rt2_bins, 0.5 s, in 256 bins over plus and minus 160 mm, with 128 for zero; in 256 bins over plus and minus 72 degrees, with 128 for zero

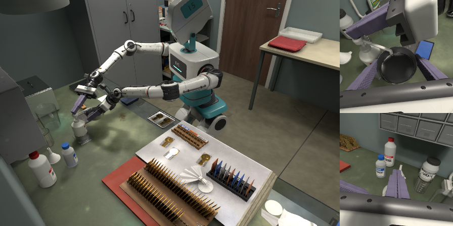R 799 -20 181, 71 61 -35, 65 -76 -1, 0. L 696 -50 109, 59 -49 -65, -64 -77 0, 104. Base. Camera 787 1162 942, -35 -71 -60, -89 46 -3

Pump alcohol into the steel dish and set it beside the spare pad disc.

0 127 128 96 128 128 128 245 128 128 128 128 128 128 67 128 128 128
